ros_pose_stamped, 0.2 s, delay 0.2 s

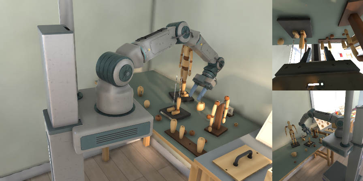R 561 107 142, -67 -18 -72, 25 -97 1, 45. Base. Camera -262 -812 703, 41 81 -41, 90 -44 4
pose: {position: {x: 0.5614, y: 0.1074, z: 0.1425}, orientation: {x: 0.921, y: 0.115, z: -0.370, w: 0.049}}
gripper: {position: 0.0448}
base: {forward: 0.0000, left: 0.0000, turn_left: 0.000}

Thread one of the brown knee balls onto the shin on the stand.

pose: {position: {x: 0.5618, y: 0.1486, z: 0.2346}, orientation: {x: 0.941, y: 0.189, z: -0.274, w: 0.057}}
